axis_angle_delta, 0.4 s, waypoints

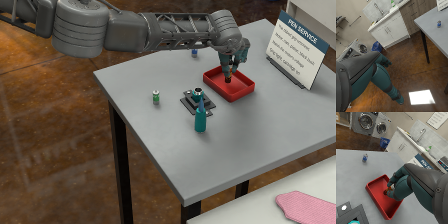R 551 -598 58, 3 3 -100, 95 29 4, 9, tips 15 34 124, 25 58 126, 6 57 125, -10 43 56. L 381 -77 137, 0 0 -100, -100 0 0, 96, tips 15 12 123, 21 -106 124, 4 -106 125, -13 -107 122. Camera -370 -1308 916, 53 54 -66, 71 -70 -1

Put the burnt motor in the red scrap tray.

right position: 0.0 -0.1 -1.4; rotation: -0.85 -0.52 0.01 0.9; gripper: 0.0; thumb: 0.2 1.1 -0.3; index: -0.2 -0.7 -0.2; middle: 0.0 -0.4 -0.2; ring: 0.0 0.0 0.0
left position: 0.0 0.0 0.0
